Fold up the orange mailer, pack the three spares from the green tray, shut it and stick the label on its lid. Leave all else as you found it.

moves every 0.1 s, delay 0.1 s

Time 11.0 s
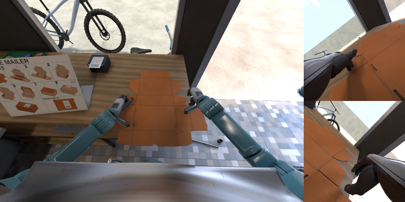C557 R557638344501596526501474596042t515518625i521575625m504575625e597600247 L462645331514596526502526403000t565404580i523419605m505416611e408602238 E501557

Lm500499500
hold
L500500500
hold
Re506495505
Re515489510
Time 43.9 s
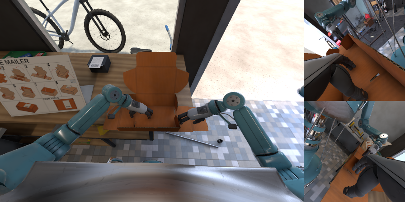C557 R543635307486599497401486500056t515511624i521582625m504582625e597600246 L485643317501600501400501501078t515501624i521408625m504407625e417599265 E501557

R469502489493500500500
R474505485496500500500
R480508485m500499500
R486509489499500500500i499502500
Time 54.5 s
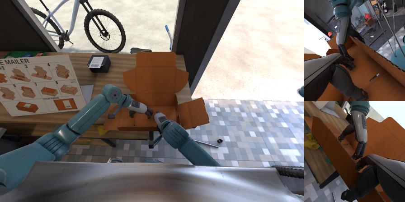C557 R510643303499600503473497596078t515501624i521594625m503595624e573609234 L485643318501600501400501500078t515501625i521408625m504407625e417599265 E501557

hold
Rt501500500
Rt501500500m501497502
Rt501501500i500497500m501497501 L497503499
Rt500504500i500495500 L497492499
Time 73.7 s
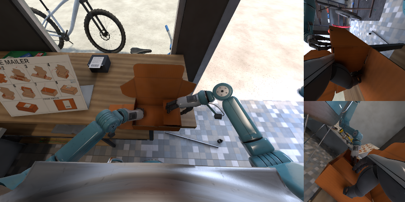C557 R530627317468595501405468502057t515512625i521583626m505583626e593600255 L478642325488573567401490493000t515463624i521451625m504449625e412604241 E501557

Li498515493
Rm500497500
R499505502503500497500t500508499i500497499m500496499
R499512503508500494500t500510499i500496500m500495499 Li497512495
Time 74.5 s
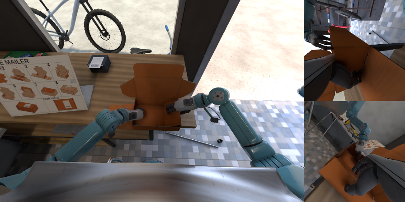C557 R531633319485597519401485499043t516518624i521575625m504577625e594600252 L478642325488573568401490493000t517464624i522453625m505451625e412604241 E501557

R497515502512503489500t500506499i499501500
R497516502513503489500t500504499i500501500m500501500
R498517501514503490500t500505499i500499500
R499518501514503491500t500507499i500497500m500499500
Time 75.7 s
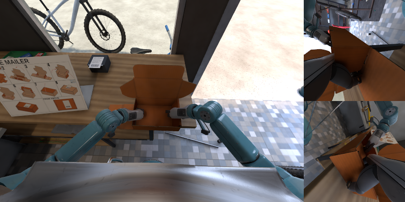C557 R533641321508589545400506506022t516529623i521567624m504566623e593603243 L478642325489573567401490494000t517464624i521453625m505451625e412604241 E501557

R501499502500501499500t502521493i500487496m500495499
R501498502t502522493i499486496m500494499 Lt502471487i497516492m500507496
R501498502500501500500t502522493i499486496m500494499
R501498502500501500500t502522492i499486495m500493498
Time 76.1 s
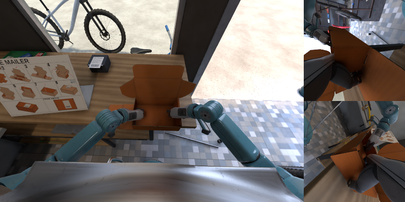C557 R534640321510589545401507508013t516534622i521562623m504562623e593602243 L478642325489573567401490493000t517464624i522453625m505451624e412604241 E501557

R500498502500501500500t502521492i499487496m500493498
R500498501500501499500t502520492m500493498
R499498501500501500500
Rt502519493i500491497m501494498
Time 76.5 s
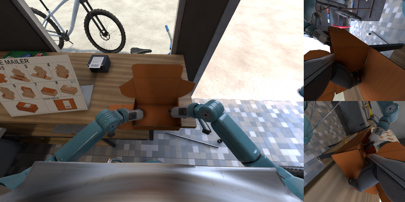C557 R535640321511589544401508509005t516538622i520557623m504558623e594602243 L478642325489573568401491493000t517464624i522453625m505451624e412604241 E501557

Rt502520493i500490497
Rm501493497
Rt501521492i500489496m500492497
R499500501501500500500t501518493i500490497
R499502501506500501500t500515495i500492498m500494498
R499504500510499501500t500513495i500494498
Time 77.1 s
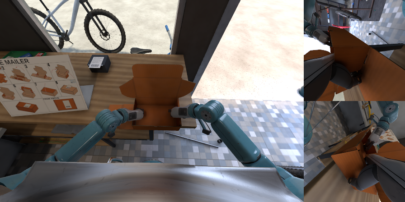C557 R535640321511587547401507509004t516538623i521557624m504558624e594602241 L478642325488573567401490493000t517464624i522453625m505451624e412604241 E501557

R500505499511499501500t500512496i500496498m500495498e501501481
R500506499510499501500t500511496m500496498e500501482
R499508500508499501500t500510497i499497499
R499509500506499500500t501509497i499498500 Li497515493
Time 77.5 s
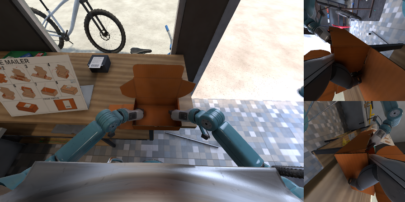C557 R535641321509580560400504509005t515537623i521557623m504557624e595603235 L478642325488573568401490493000t517464624i522453625m505451624e412604241 E501557

R500510500505500499500
R500511500505500499500
R500513499506500499500i500497499m500499501
R500515499506500499500
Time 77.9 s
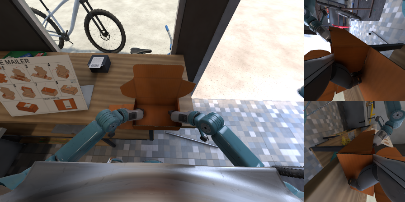C557 R535642322509576565401504510006t515536624i520556624m504557624e594603232 L478642325488573568401490493000t517464624i522453625m505451624e412604241 E501557

Ri500498499
Rm500499499
R501514499
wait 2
R501507501501497500500t502514495i500496498m500498499
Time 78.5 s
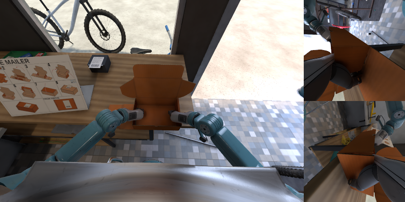C557 R535642322510576565401504510006t514536624i521556624m504557624e594603232 L478642325488573568401490493000t517464624i522453625m505451624e412604241 E501557

R501502503497497500500i500495498
R500500504499498501500t501504499i500498500m500499500
Rt500499500i500501500m500501500
Rt500498500i500501500m500502500 Lt503470486i497514493m499506497
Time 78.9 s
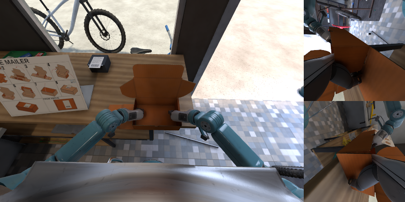C557 R535642322509578561400505508006t514536623i521557624m504557624e595602235 L478642325488573568401490493000t517464624i522453625m505451624e412604241 E501557

Rt500498500i500502500m500502500
Rt500498500i500502500m500502500
Lm501504498
Ri499500500m500501500 Li497513494
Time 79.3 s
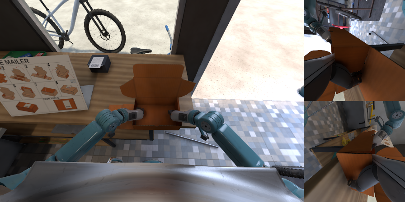C557 R535642322508578563400504507012t514532624i521559624m504560624e595602234 L478642325488573568401491493000t517464624i522453625m503451625e412604241 E501557

R501497501498500500500t500498500i500501500m500503500
R501477503489500501500t500491500i500509501m500510501
R499455505480500502500t501485500i501516501m500515501 Lt502471487i497515493m501506497
R496450504477504503500t501482500i500520501m500515501e493496546
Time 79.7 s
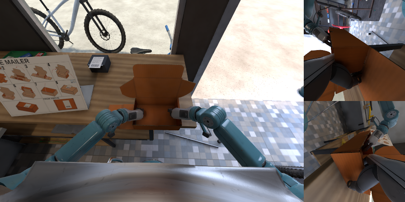C557 R535633322507586550400504507028t514525624i521567625m504569625e596601243 L478642325488573567401490493000t517464624i522452625m504450625e412604241 E501557

R492457502479510504500t501481501i500520501m500517501
R486474500484517505500t500484500i500517500m500517500 Li497513494m500506497
R482488500489522505500m500512500
R481497499492524505500t500495500
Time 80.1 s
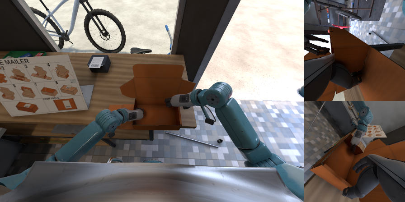C557 R530621321509596526404501528069t515505624i521589625m504589625e588603253 L478642325488573568401490493000t516464624i521452625m504450625e412604241 E501557

R481499499493525506500i500502500 Li498515493
R481499498493525506500
R480499498493525505500e472508496
R480500498494525505500e481504501
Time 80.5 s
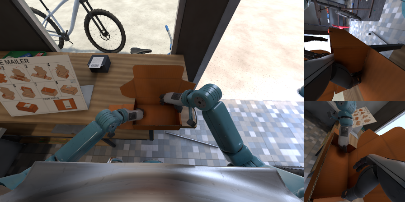C557 R521621320509599513421499561073t515503624i521591625m504590625e576607251 L478643325488573567401490493000t516464624i521452625m504450625e412604241 E501557

R481500498494525505500e488501505
R482502498493525505500e490500507 L499504500
R482506499493524505500e492499507 L499500500t502478491i499512495m500504498
R485520499495519504500e501499502 Lt500492497i500504498m500502499
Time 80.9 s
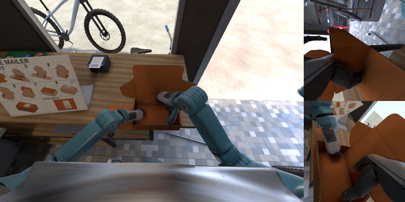C557 R513622318504600500447502585073t515503624i521591625m504590625e571607254 L478642324488574567401490494000t516464624i521452625m504450625e412604241 E501557

R490534499497513503500e509499497 L500496499t500501500i499500500m500499500
R496545499498507502500e511502490 L500474495t499501500i500499500
R499545499e508503487 L498450493499500500500t500498500i499500500m501500500
R500533498 L486442494496500498500t500499499i500499500m500500499
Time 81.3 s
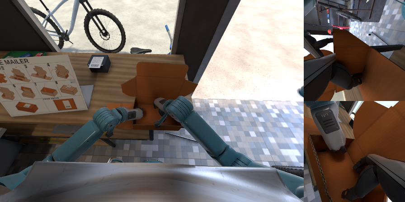C557 R511638318501600497459503591073t515503624i521591625m504590625e574607251 L478632323488574566401490494002t516467625i521452625m504449625e410603242 E501557

R500519497 L474446498492500496500t500502499i500494501m500496500
R500512498 L462452507489500495500t500507499i500487499m500488500e468476523
R500509498 L458461514488501495500t499513500i500478501m500485500e469473523
R501509497 L471476519492501496500t499509500m500487500
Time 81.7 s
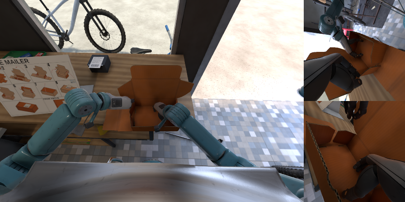C557 R510643318500600499458501591072t515503624i521591625m504589624e574607249 L464612324493583556400495495017t516473624i520442625m504439625e398594251 E501557

Rm500502501 L488491522t500503500i501489500m500492500
L496499523t500498500
L497501523m500497501
Ri501499501m500502502 L497501522
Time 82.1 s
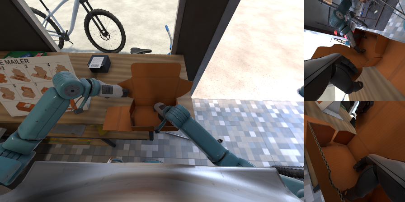C557 R510643317500600500459500591073t515503624i521592625m504590624e575607248 L460610333495584553400497496029t515476624i521431625m504431625e397591257 E501557

L498500520
Rm501502502 L499500513m499499500
Ri501499500m501503502 L500500505
L500501496m499500500
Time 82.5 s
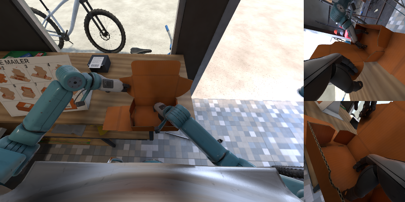C557 R510643317500600500459500591072t515503624i521591626m504590625e575607248 L460610338495584553400497496029t515475624i521431625m504430625e399591261 E501557

Ri500498500 L501500490
L501501488
Rm500504502 L501501489
Ri500499500 L500501489m500501500
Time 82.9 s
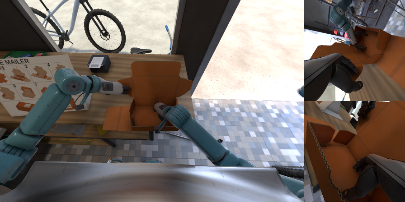C557 R510643317500600500459500591072t515503624i521591626m504590625e575607248 L460610334495584554400497496029t515475624i521431625m503430625e397591258 E501557

L500500490
L500500494m501501500
Rm501504502
Ri500501500m501505502
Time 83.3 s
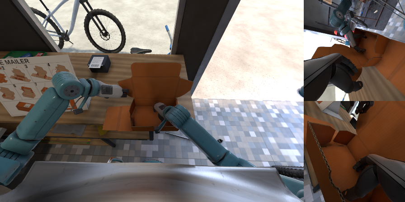C557 R510643317500600500459500591072t515503624i521590626m504590625e575607248 L460610331495584554400497496029t515475624i521431625m504431625e396591256 E501557

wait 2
L496510497495502494500
L493519493490505489500e494500486
Rm500505502 L492524491488506486500e495501486
L494525492487505487500
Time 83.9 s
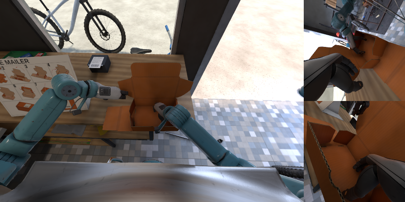C557 R511643317500600500459500591072t515503624i521591626m504590625e575608248 L459615328506589546400507500029t515475624i521431625m504431625e394591251 E501557

Rm500506502 L496529494485503491500
L500533495483502495500
L506533496482501497500
L513529497483500499500
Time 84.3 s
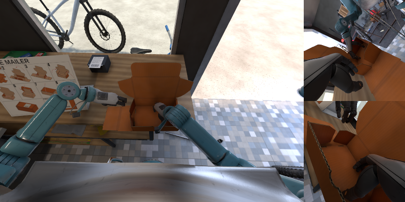C557 R510643317500600500459500591072t515503624i521591626m504590625e575607248 L459628324519595524402520501029t515475624i521431625m504431625e397593253 E501557

L520518498489500500500
L525507499
L524501500499500500500
Rm501507502 L517500500
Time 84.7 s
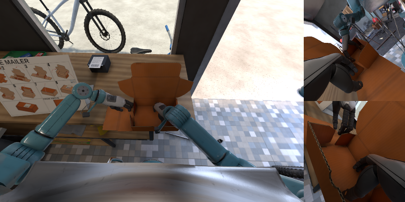C557 R510643317500600500459500591072t515503624i521591626m504590625e575607248 L467634323520597512402520498029t515475624i521431625m504432625e403596258 E501557

L499500499
Rm501507501 L482500496m499499500
L473501488
L474501478
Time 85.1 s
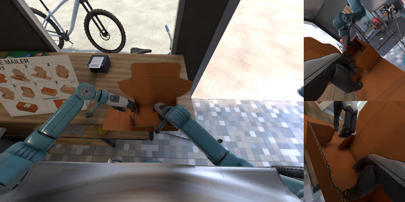C557 R510643317500600500459500591073t515503624i521591626m504590625e575607248 L465634321520597512402520498029t515475624i521431625m504431625e400595254 E501557

L487501471
L503500471m501500500
L516500481
L524501493
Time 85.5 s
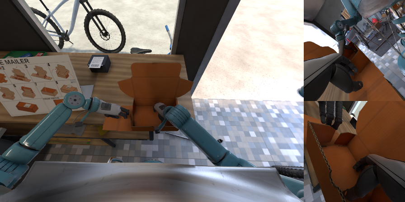C557 R511643317500600500459500591073t515503624i521591626m504591625e575607248 L462634310520597512402520498029t515475624i521431625m504431625e395594245 E501557

L524501500
L518500501
L502500500
Rm501507502 L488501499
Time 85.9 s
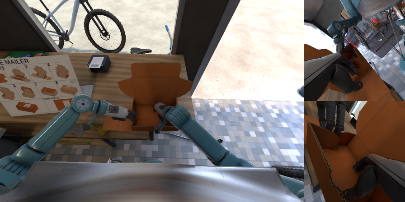C557 R510643317500600500459500591073t515503624i521591626m504591625e575607248 L470634309520597512402520498029t515475624i521431625m505431625e398596247 E501557

L481501499
Ri499499500 L481501498
L483501497
Rm500507502 L487500497
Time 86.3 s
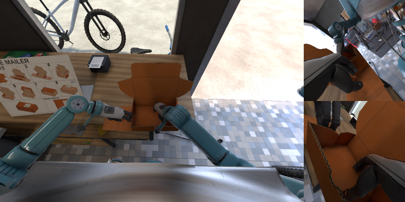C557 R511643317500600500459500591073t515503624i521591626m504591625e575607248 L463634308520597512402521498029t515475624i521431625m505431625e394593244 E501557

L492500499
Ri501500500 Le501502498
hold
hold
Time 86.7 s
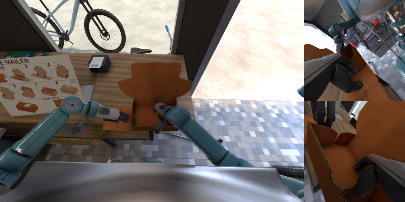C557 R510643317500600500459500591072t515503624i521590626m504591625e575608248 L460634307520597512402521498029t515475624i521431625m505431625e393593242 E501557

hold
L482503490507496507500t500507500i500493500m500494500
L464506480514492514500t500512500i500488500m500488500
L457506474517491517500t500513500i500488500m500488500
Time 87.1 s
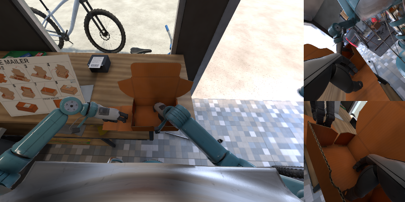C557 R510642317500600500459500591072t515503624i521590626m504590625e575607248 L455634304513597519401514495035t515478624i521428625m504428625e387588233 E501557

Rm501508502 L462507474517490516500e483473445
L472509472518490515500e500483438
L480513469518489514500e518493431
L487522472518489513500
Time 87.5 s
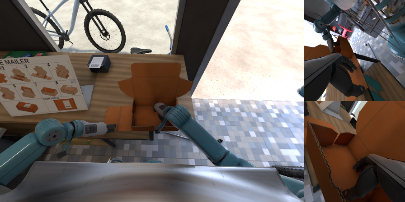C557 R511643317500600500459500591072t515503624i521590626m504590625e575608248 L440637293487589543402494482056t515489624i521418625m504418625e386580208 E501557

L491532478516490512500
L496538493511494509500
L499536508506497506500
L500523519503499503500
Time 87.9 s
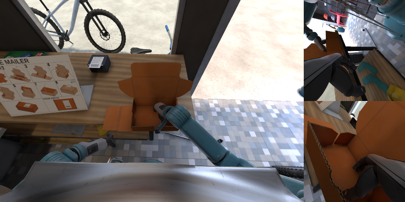C557 R510642317500600501459499591073t515503624i521590626m504591626e575608248 L436650288469576557406485469056t515489624i521418625m504418625e401585194 E501557

L500509521
Rm500508501 L500502514
hold
hold
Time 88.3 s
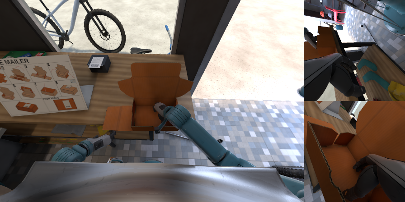C557 R510642317500600501459499591072t515503624i521590626m504590626e575607248 L436654294467574558407484468056t515489624i521418625m504418625e402589199 E501557

hold
Rm501508501 L500487503501501499500
L500474505502502498500
L501468504502502497500
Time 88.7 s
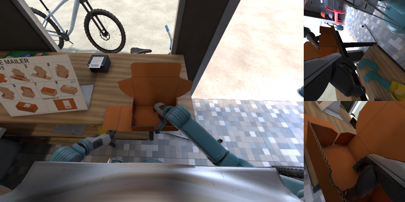C557 R510642317500600500459500591073t515503624i521590626m504591625e575607248 L436648295469574560406485469056t515489624i521418625m505418625e400587199 E501557

L503467502502502496500m499500500e489488497
L505467503501505493500
L508468505498510491500
Rm501504501 L511471507495512489500
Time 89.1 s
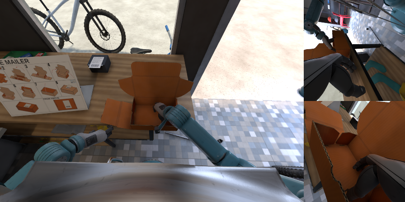C557 R511643317500600500459500591075t515503624i521590626m504595625e575607248 L439635296481576562403494477056t515489624i521418625m504419625e389580203 E501557

Rt500501500 L513474509493512488500
Rt500505500i500497500m500499500 L515477510492512487500m499498500
Rt500507500m500497500 L516480512492512487500m499497500
Ri500496500 L516484516490510487500m499496500e483481548
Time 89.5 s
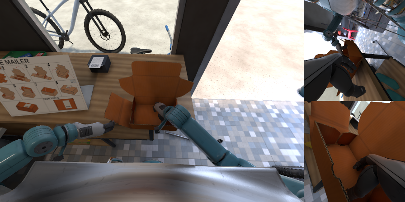C557 R510643317500600500459500591073t515505624i521590625m504595625e575607248 L446625299506584555401510495055t515489624i521418625m504419625e374567222 E501557

Rt500504500i500497500m501496500 L516486520488508488500e497501539
Rt500501500i500498500m501496501 L517487522487507489500e507517532
Rt499498500m501495501 L519487522486507491500
Rt499496500i500499500 L519487522484507493500
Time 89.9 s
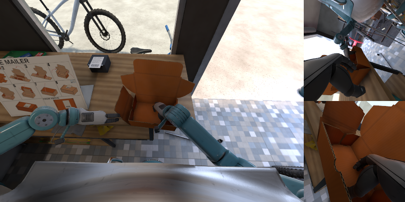C557 R510643318500600500459500591068t517509624i521590625m504595624e574607248 L454620305524590536403525502056t515489624i521418625m504418625e375571237 E501557

L518488522483506495500m498497500
Rt499496500 L521489522482504498500m498497501
L524491521482501501500
L529495519485499503500
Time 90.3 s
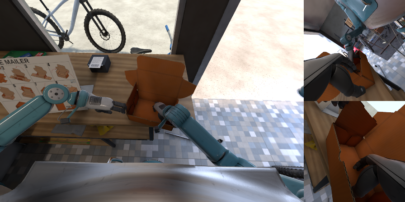C557 R510643318500600500459500591071t516506624i521590625m504595625e575607248 L462615312529595511404529502056t515489624i521418625m504418625e384580254 E501557

Rm500495501 L533501515489499504500
Rt499498500 L533510508493499502500m500499500
L528516503m501502499
L522518500500500498500
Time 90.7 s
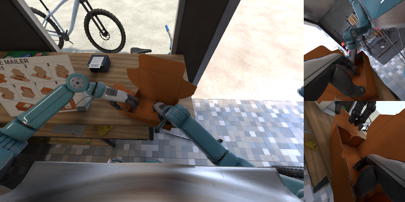C557 R510643318500600500459500591072t516505624i521590625m504595624e574607248 L475618316526597501403526498057t515489624i521418625m503416625e394586264 E501557

L516518501501500497500
L511520501500500496500
L508524499500500496500
L506526498t501497501
